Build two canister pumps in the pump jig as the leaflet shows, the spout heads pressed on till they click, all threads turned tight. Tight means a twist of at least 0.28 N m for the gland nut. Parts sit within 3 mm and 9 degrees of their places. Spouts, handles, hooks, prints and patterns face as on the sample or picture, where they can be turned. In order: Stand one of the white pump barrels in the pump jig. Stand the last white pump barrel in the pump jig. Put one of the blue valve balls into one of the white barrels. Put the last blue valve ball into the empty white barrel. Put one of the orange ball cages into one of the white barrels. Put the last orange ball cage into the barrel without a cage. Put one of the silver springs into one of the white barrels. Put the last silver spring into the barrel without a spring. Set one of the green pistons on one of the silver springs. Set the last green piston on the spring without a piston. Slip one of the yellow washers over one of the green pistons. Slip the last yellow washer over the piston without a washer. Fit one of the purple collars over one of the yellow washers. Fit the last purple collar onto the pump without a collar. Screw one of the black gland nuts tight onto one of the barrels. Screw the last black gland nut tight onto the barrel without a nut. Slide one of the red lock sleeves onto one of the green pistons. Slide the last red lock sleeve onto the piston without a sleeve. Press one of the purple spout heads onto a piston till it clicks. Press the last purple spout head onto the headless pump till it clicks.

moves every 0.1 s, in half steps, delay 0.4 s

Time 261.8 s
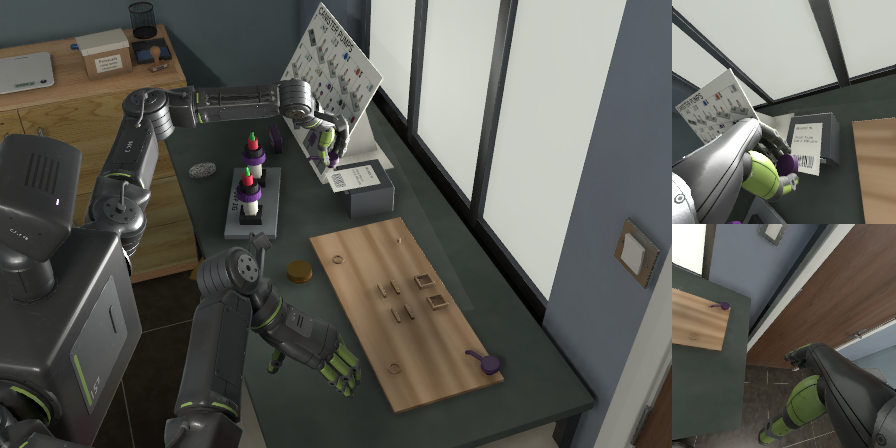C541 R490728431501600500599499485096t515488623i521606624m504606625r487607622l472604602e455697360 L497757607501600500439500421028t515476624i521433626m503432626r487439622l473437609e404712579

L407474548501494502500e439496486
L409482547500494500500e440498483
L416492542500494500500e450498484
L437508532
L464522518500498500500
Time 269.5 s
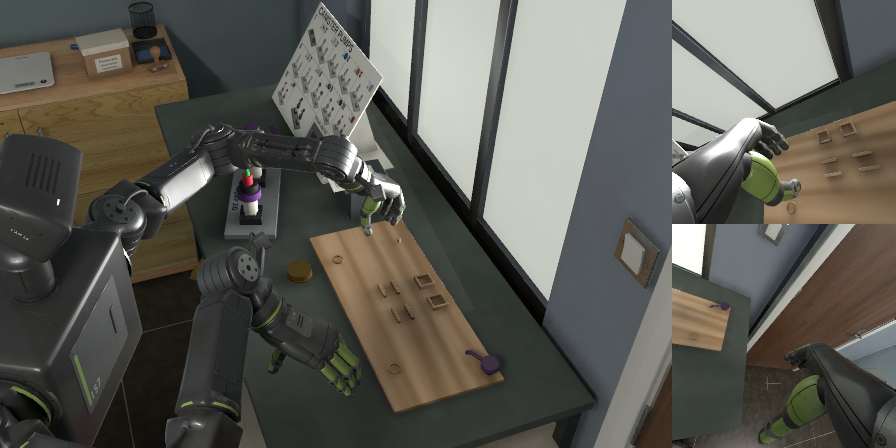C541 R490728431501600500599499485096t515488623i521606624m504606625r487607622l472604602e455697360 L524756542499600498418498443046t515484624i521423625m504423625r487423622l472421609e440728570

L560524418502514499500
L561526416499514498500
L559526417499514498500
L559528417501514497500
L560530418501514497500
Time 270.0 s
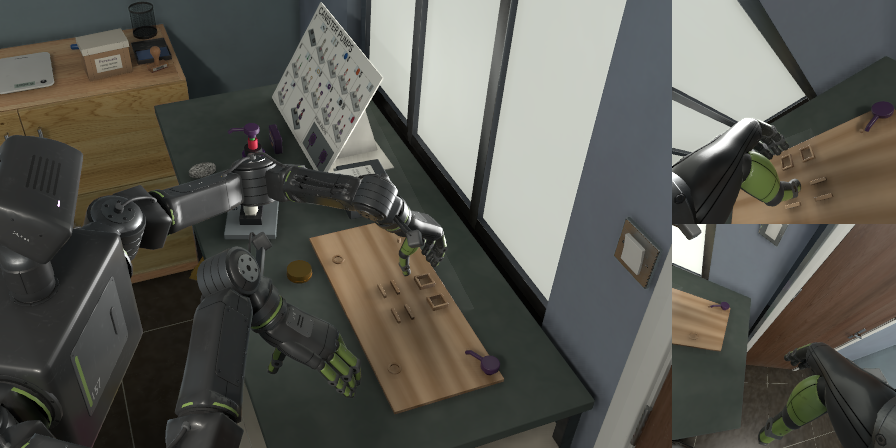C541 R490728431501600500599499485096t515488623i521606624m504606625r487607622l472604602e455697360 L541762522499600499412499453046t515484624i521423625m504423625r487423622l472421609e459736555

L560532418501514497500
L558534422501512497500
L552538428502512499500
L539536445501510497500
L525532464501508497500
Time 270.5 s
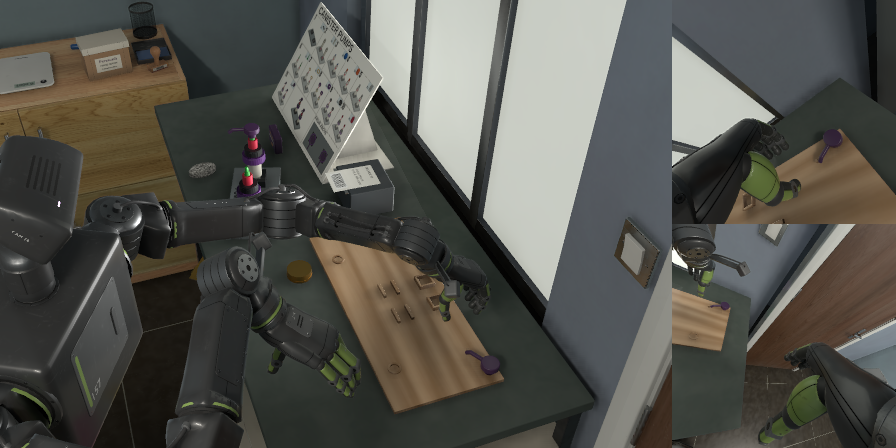C541 R490728431501600500599499485096t515488623i521606624m504606625r487607622l472604602e455697360 L561772497500600499406499466046t515484624i521423625m504423625r487423622l472421609e473739534

L510520487
hold
L497498502
hold
hold
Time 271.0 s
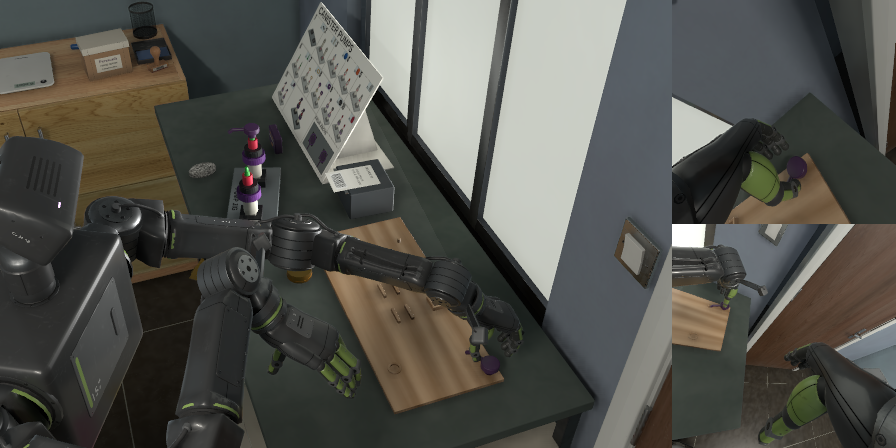C541 R490728431501600500599499485096t515488623i521606624m504606625r487607622l472604602e455697360 L573782482500600500403500476046t515484624i521423625m504423625r487423622l472421609e480739513

hold
hold
L496498500
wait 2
L497496499
hold
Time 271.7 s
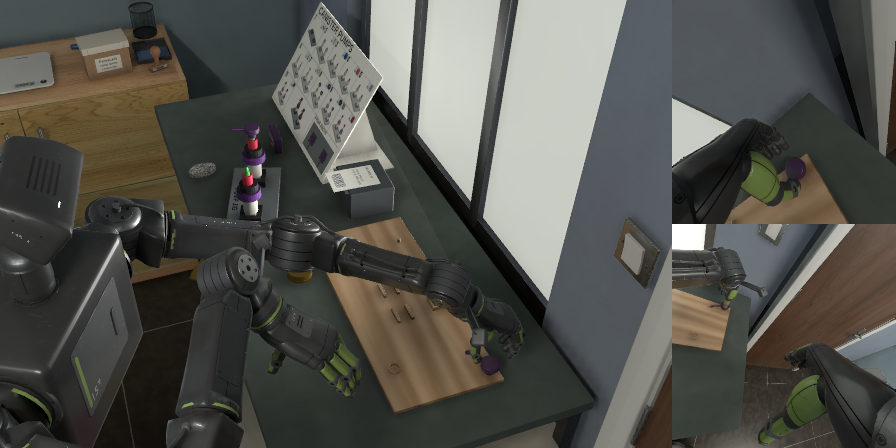C541 R490728431501600500599499485096t515488623i521606624m504606625r487607622l472604602e455697360 L573782483500600500403500475046t515484624i521423625m504423625r487423622l472421609e480739512

L497506499
L499524498e499500487
L499530498
L498522497
L496516500t500495500i500505500m500505500r500505500l500505500
L497504499
Lt500495500m500505500r500505500l500505500
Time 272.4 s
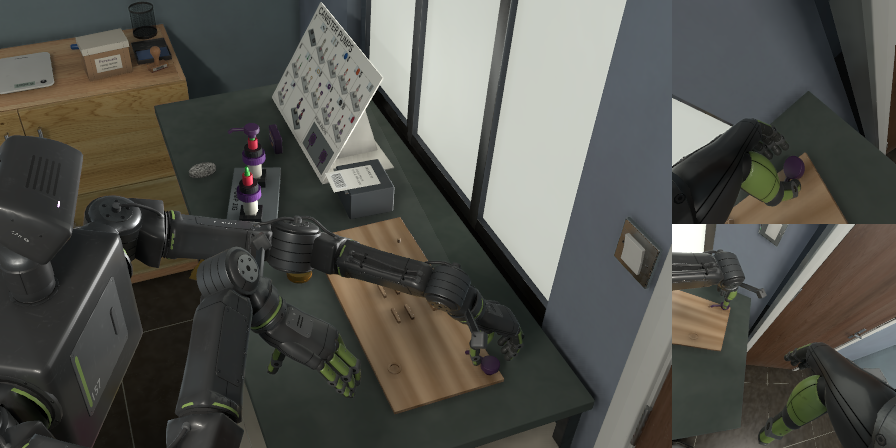C541 R490728431501600500599499485096t515488623i521606624m504606625r487607622l472604602e455696360 L573784483500600500403500475046t515484624i521423625m504423625r487423622l472421609e479740511

Lt500496500i500504500m500505500r500505500l500505500
Lt499496500i500504500m500505500r500505500l500505500
Lt499496500i500504500m500505500r500505500l500505500
Lt500501500i500504500m500501500r500505500l500505500
Li500505500r500505500l500505500
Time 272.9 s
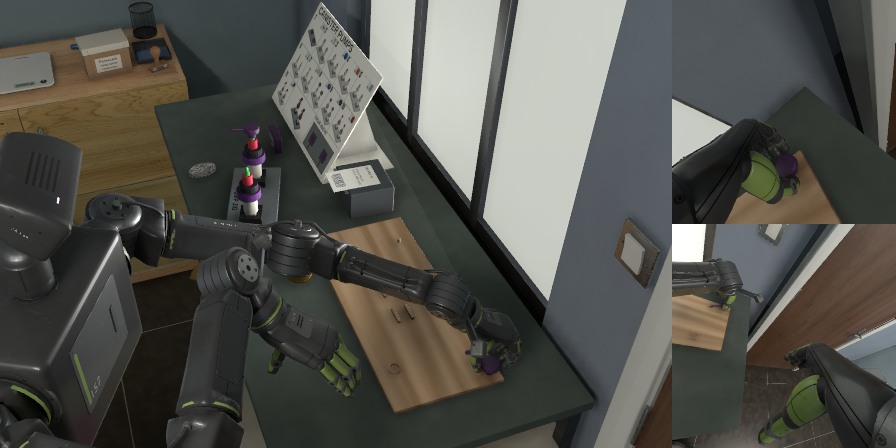C541 R490728431501600500599499485096t515488623i521606624m504606625r487607622l472604602e455696360 L573789482500600500403500475037t515480624i521428625m504427625r487427622l472425609e479741510

L494486501t500498499i500499500m500502499
L490468506500498500500t500490498i500501499m500503499
L474454523498494501500t501486498i500503499m500504499
L448452546498490501500i500505499
L432456565500488500500i500506499
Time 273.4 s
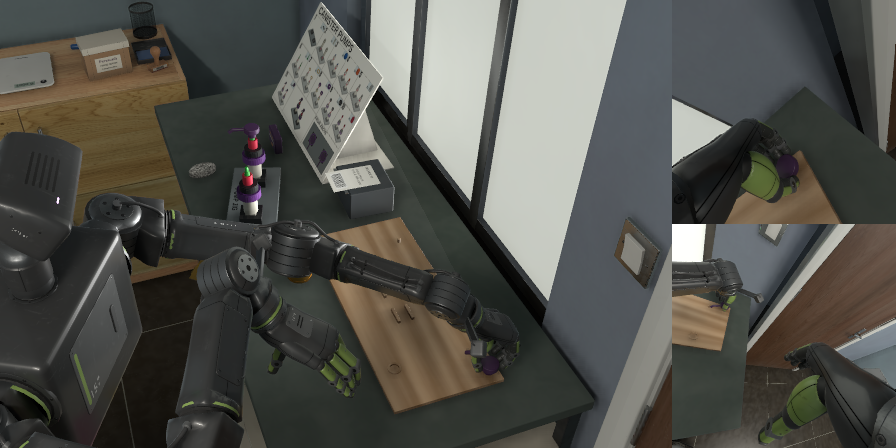C541 R490728431501600500599499485096t515488623i521606624m504606625r487607622l472604602e455696360 L573789482500600500403500475032t515479625i521433625m504431626r487436622l472434609e479741510

L425460572500486500500t500489497i499507498m501506498
L424464570501486502500t500487497
L424466570501486502500i499507498
L424466570499486503500e457490578
L422468571499486503500e453484576
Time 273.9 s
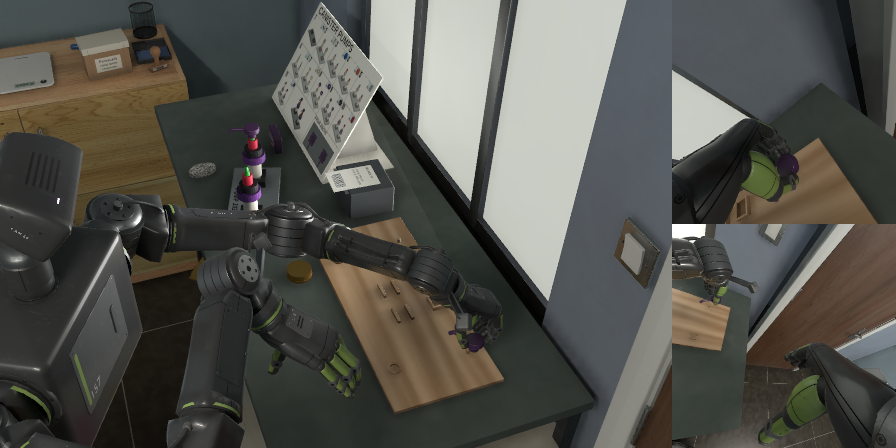C541 R490728431501600500599499485096t515488623i521606624m504606625r487607622l472604602e456696360 L563779491501600500405501469029t516475624i521432625m503431626r487438622l472435609e475741526

L422468571501486502500e448484572
L422468571500486500500e446484566
L424470570498486501500e443478563
L422470571499486503500
L423470573501486502500
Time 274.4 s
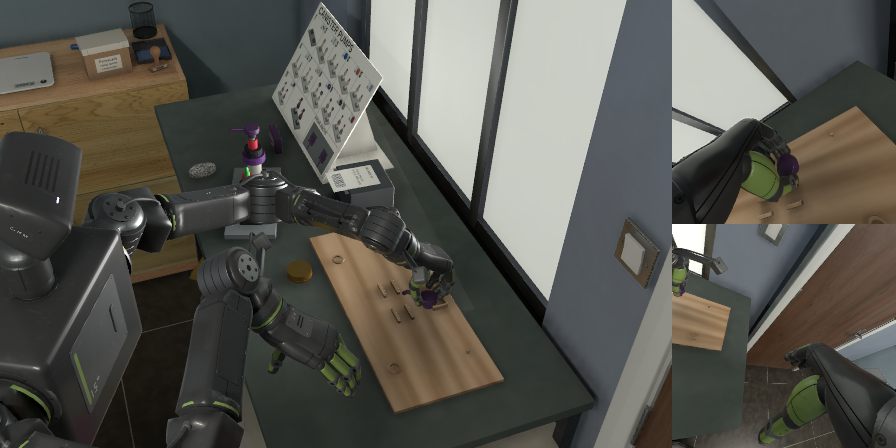C541 R490728431501600500599499485096t515488623i521606624m504606625r487607622l472604602e455696360 L545770509500600500409500458028t515475624i521433625m504431626r487438622l472435609e463740549

L423470573501486502500
L422470571501486502500
L424472570500488500500
L424472570500486500500
L424472570498486501500
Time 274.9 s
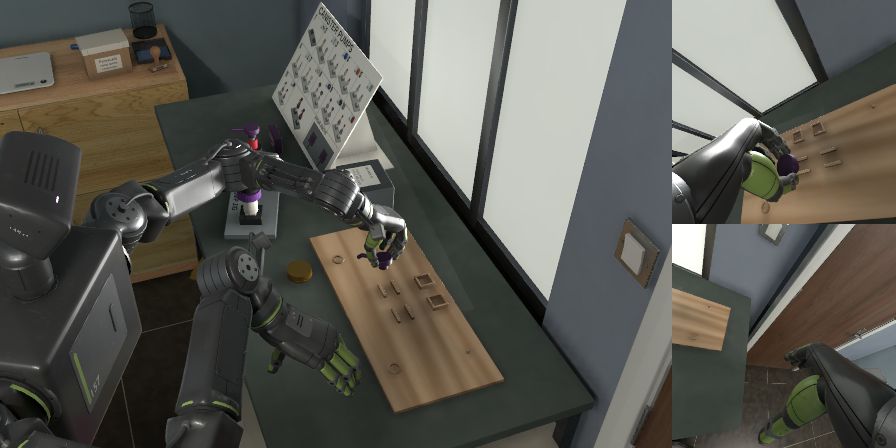C541 R490728431501600500599499485096t515488623i521606624m504606625r487607622l472604602e455696360 L522762530501600500416500445028t515475624i521433625m504431626r487438622l472435609e445733566

L424472570499486503500
L424474570501488502500e395430508
L424476570500488500500
L421476574500486500500
L420478573500486500500
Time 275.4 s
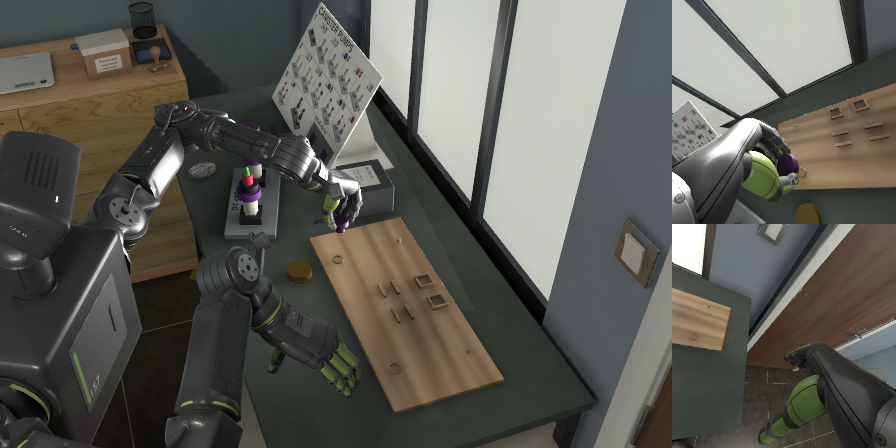C541 R490728431501600500599499485096t515488623i521606624m504606625r487607622l472604602e455696360 L500755550501600500424500435028t515475624i521433625m504431626r487438622l472435609e419717578

L422478571500486500500
L422480571501486502500
L423482573501486502500
L425486572500486500500
L425492569500486500500e431498467
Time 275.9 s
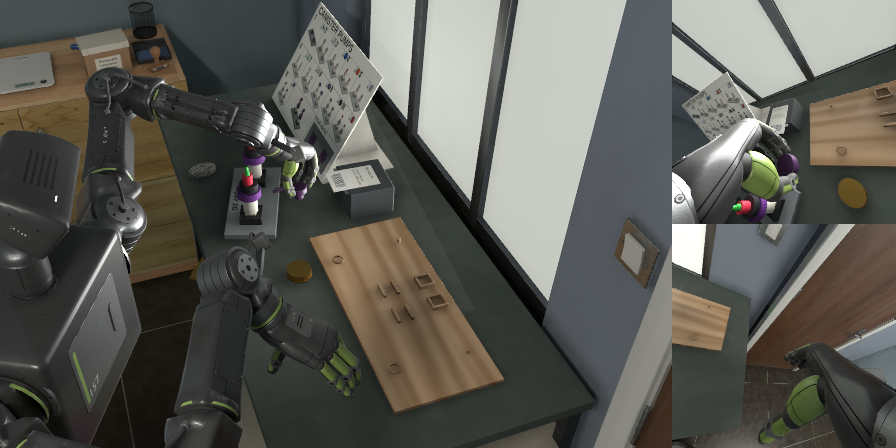C541 R490728431501600500599499485096t515488623i521606624m504606625r487607622l472604602e455696360 L479750570500600499433500426028t515475624i521433625m504431626r487438622l472435609e389699576

L437504558501490502500e450508477
L456518536501492502500
L478518518
L493508504
hold
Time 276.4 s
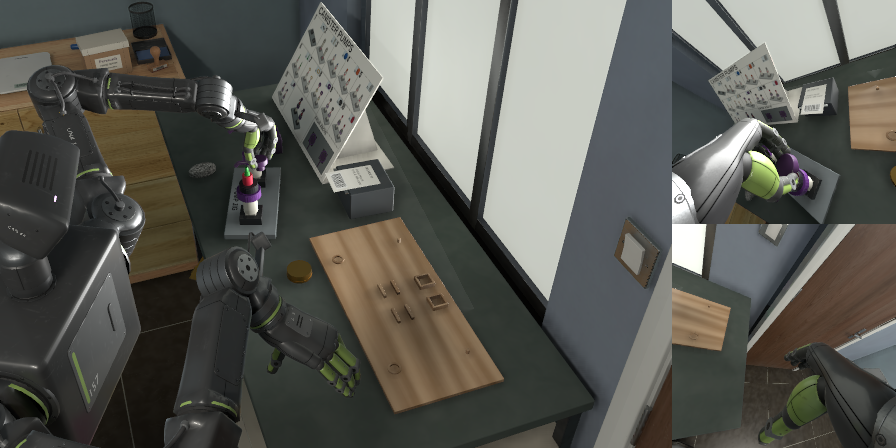C541 R490728431501600500599499485096t515488623i521606624m504606625r487607622l472604602e455696360 L458746590500600499444499417028t515475624i521433625m504431626r487438622l472435609e367695566

hold
hold
Lt499487497i500507499m500507498
hold
L502498499
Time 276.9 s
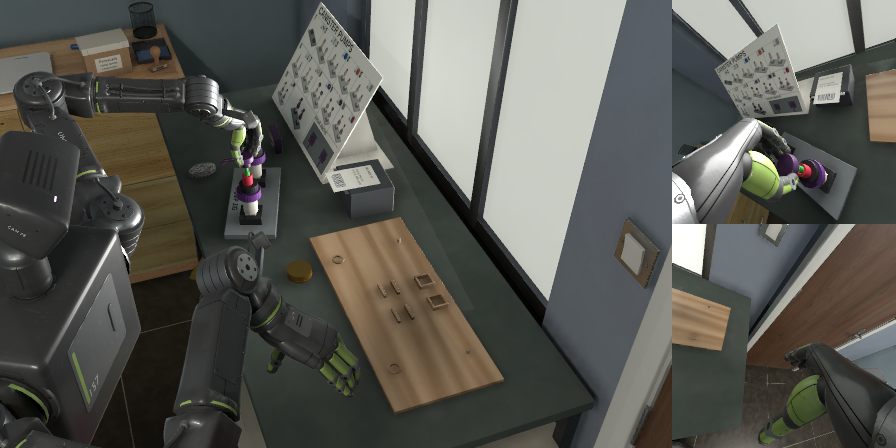C541 R490728431501600500599499485096t515488623i521606624m504606625r487607622l472604602e455696360 L452750595499600499447499415028t515475624i521433625m504431626r487438622l472435609e362696564

hold
hold
hold
L500498496505500504500
L501500494510498508500
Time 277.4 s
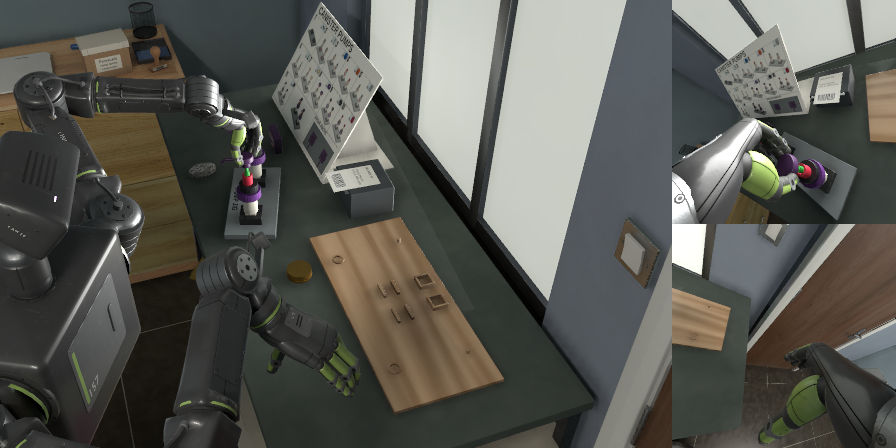C541 R490728431501600500599499485096t515488623i521606624m504606625r487607622l472604602e455696360 L452750595499600500447499415028t514475624i521433626m503431626r487438622l472435609e363696564

L501504497
L500506500502500503500
L497504499
L497502499
L499502498
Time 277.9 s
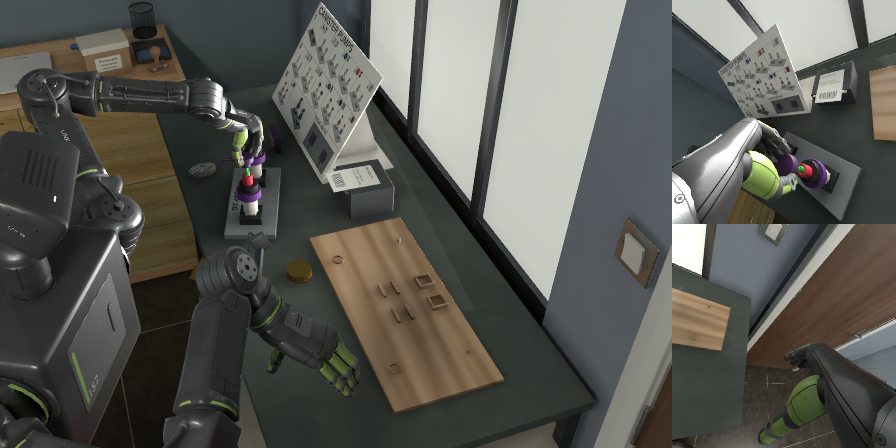C541 R490728431501600500599499485096t515488623i521606624m504606625r487607622l472604602e455696360 L452750595496600504447501415028t514475624i521433626m503431626r487438622l472435609e364695565

L501502497
hold
hold
hold
Lt502478493i500511496m501510496
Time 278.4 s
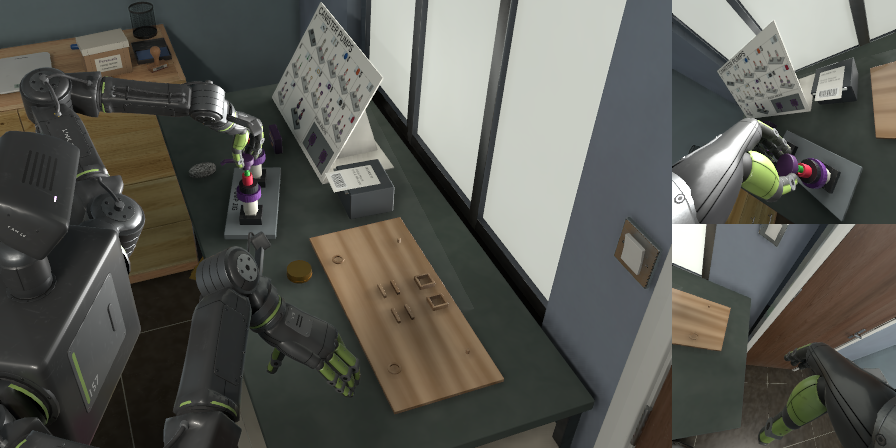C541 R490728431501600500599499485096t515488623i521606624m504606625r487607622l472604602e455696360 L452752595495600504447501415028t514475624i521433626m503431626r487438622l472435609e365694565

L498502497t504466487i499518494m501513495
L498508497t504466487
L499514498t504466487i499519494m501514495r500501500l500502500
L499518498498500501500
L497522499496500500500
L497526499
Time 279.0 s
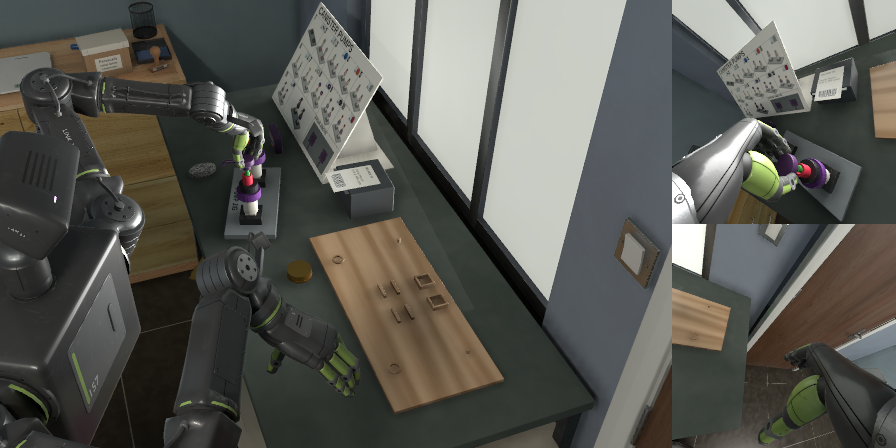C541 R490728431501600500599499485096t515488623i521606624m504606625r487607622l472604602e455696360 L452752595495600504447501415027t515474624i521434625m504432625r487438622l472435609e365694565

L497530499496500500500t504465486m501513496
L497530499
hold
L497522499498500504500
hold
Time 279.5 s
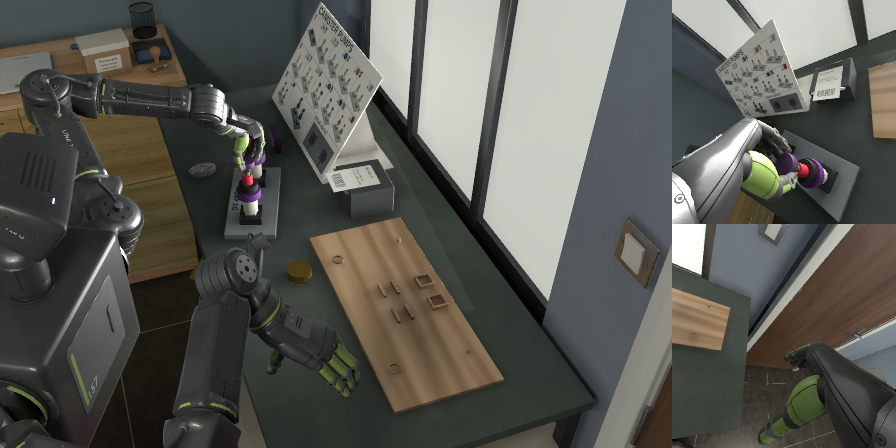C541 R490728430501600500599499485096t515488623i521606624m504606625r487607622l472604602e456696360 L452753595496600503447501415026t515474624i522433625m504431625r487438622l472437609e365695566

L497520499
L497510499
L497502499t503473491i498514496m500510498
L498500501t501491498i499505499m500504499
Lt500501500i500499500m500499500r500499500l500499500
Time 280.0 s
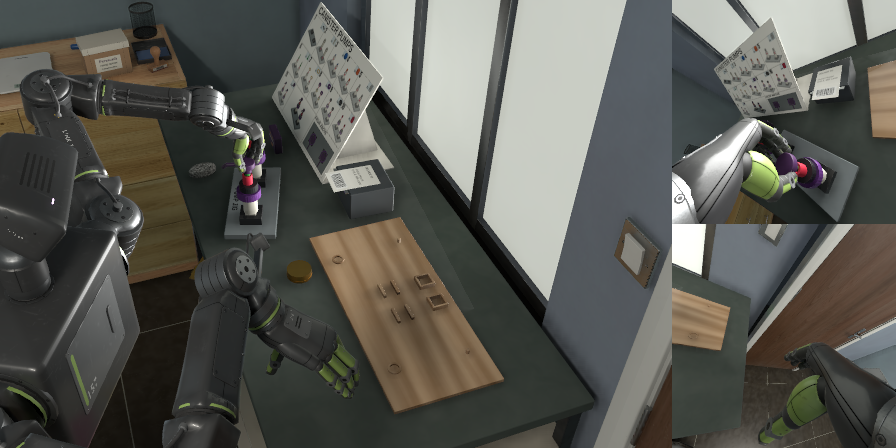C541 R490728430501600500599499485096t515488623i521606624m504606625r487607622l472604602e456696360 L452754595496600503447500415026t515473624i522433625m504431625r487439622l472437609e365695566

Lt500503500i501497500m501497500r500496500l500496500
Lt500504500i501495500m500495500r500494500l500494500
L498500497t500509500i500491500m500491500r500489500l499486500
Lt500507500i499494500m500494500r500489500l500488500
Lt500504500m500499500
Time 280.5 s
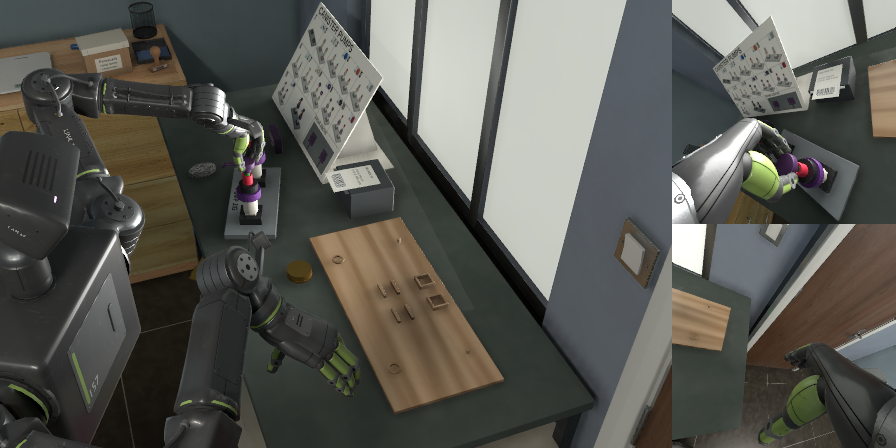C541 R490728431501600500599499485096t515488623i521606624m504606625r487607622l472604602e456696360 L452754595495600502447499415028t515474624i521432626m504431626r487438622l472437609e365695566

L499492498i499500500
L499472498t500499501
L497448499t500499500
L489424505
L480408510e484506493
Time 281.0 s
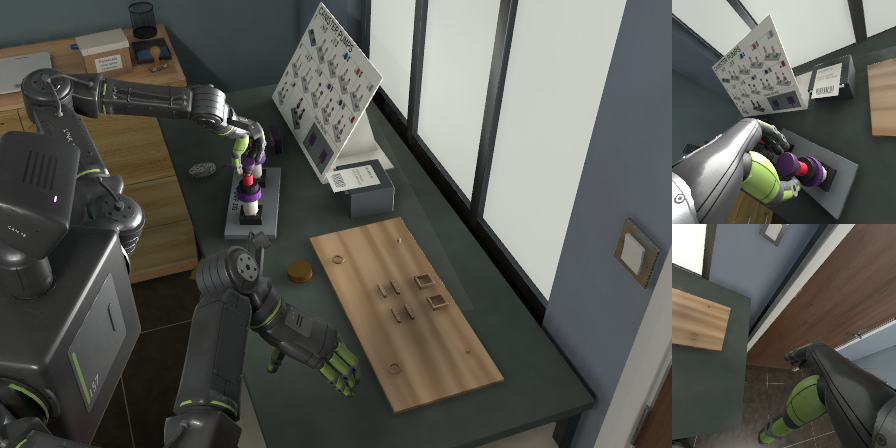C541 R490728431501600500599499485096t515488623i521606624m504606625r487607622l472604602e455696360 L452754595495600501447498415046t515483624i521424626m504422626r487425622l472422609e365695566

L473404514e487536506
L470416516e492540510
L472446515e496524505
L480476513498500501500e494516501
L487492506e496510500
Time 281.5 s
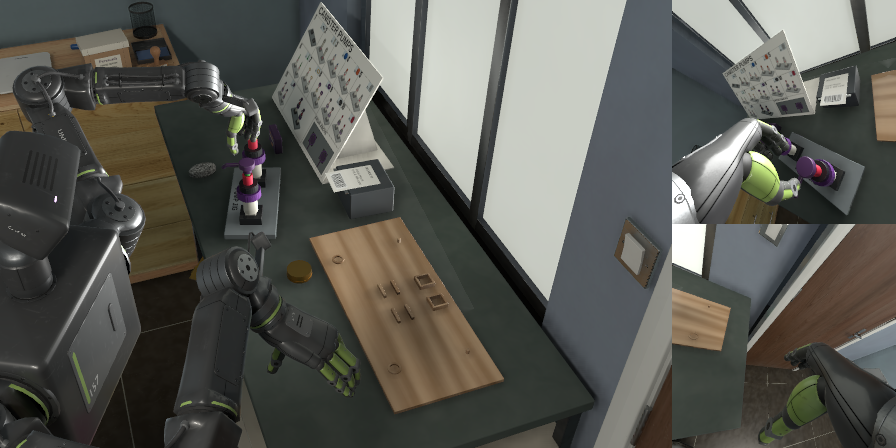C541 R490728431501600500599499485096t515488623i521606624m504606625r487607622l472604602e455696360 L450739596495600502447499415044t515482624i521424626m504424626r487424622l472422609e363694564

hold
hold
L501498497
hold
hold
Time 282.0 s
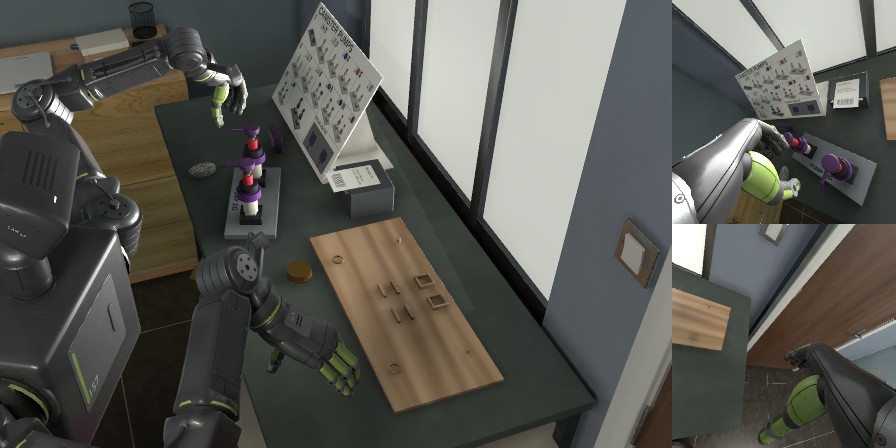C541 R490728431501600500599499485096t515488623i521606624m504606625r487607622l472604602e455696360 L444726600495600501447498415044t515482624i521424626m504424626r487424622l472422609e361700565

hold
hold
hold
hold
hold
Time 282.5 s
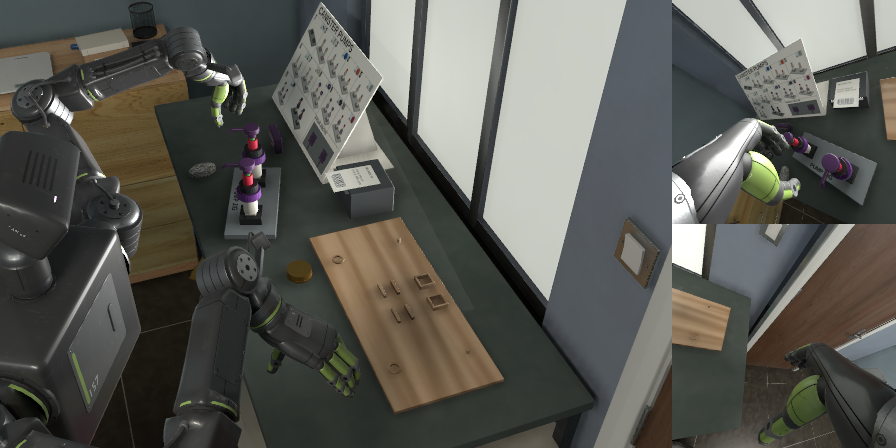C541 R490728431501600500599499485096t515488623i521606624m504606625r487607622l472604602e455696360 L444726600495600501447498415044t515482624i521424626m504424626r487424622l472422609e361700565

hold
hold
hold
hold
hold
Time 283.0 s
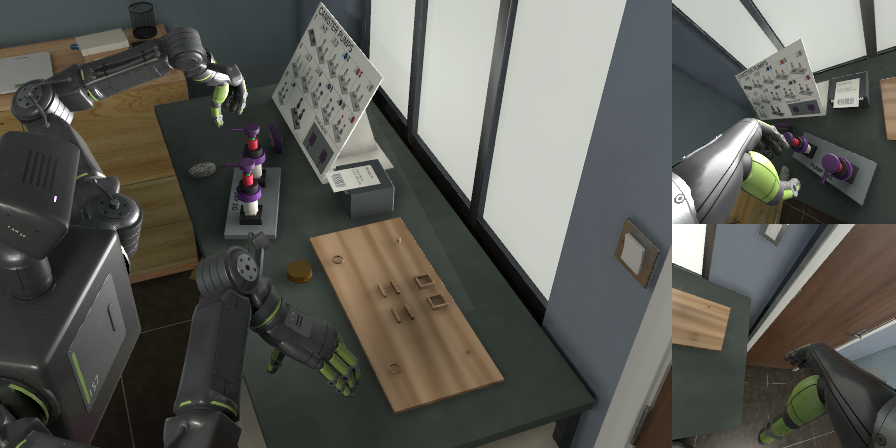C541 R490728431501600500599499485096t515488623i521606624m504606625r487607622l472604602e455696360 L444726600495600501447498415044t515482624i521424626m504424626r487424622l472422609e361700565

done
